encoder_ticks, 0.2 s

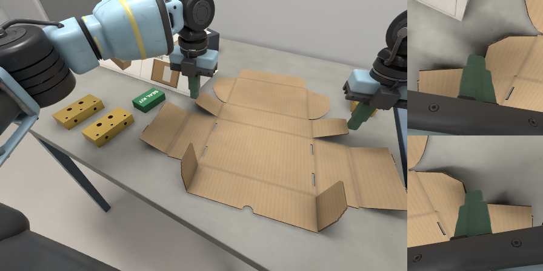R joints 126 24 -88 62 -89 96 -143, 651 -202 51, 0 -1 -100, 1 -100 1, 0. L joints 125 25 -87 64 90 -96 40, 645 201 48, -1 1 -100, 2 -100 -1, 0. Torso joints 334. Base. Head 19 47. Camera 213 26 374, 65 22 -73, 32 -95 0
3482,2324,1051,2748,1033,3140,417,0,3474,2335,1063,2775,3074,951,2499,0,334,0,0,2048,2264,2583

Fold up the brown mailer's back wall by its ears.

3460,2344,1048,2757,1026,3118,404,0,3459,2355,1046,2786,3077,979,2487,0,335,0,0,2048,2263,2583
